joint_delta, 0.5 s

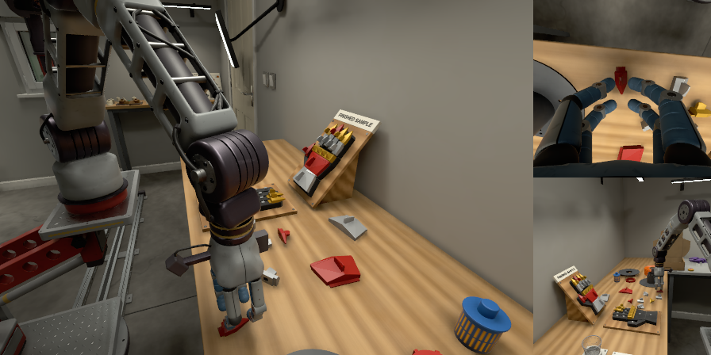R joints 61 39 96 0 45 -155, 579 -519 41, 0 -1 -100, -8 100 -1, 17, tips 19 -17 147, 18 16 146, -18 16 147, -18 -16 147. Torso joints 393. Base. Camera 519 -801 409, 33 84 -43, 93 -36 0

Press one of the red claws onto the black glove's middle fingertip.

R500510503500486500486t500508500i500493500m500491500r500508500 B500500500
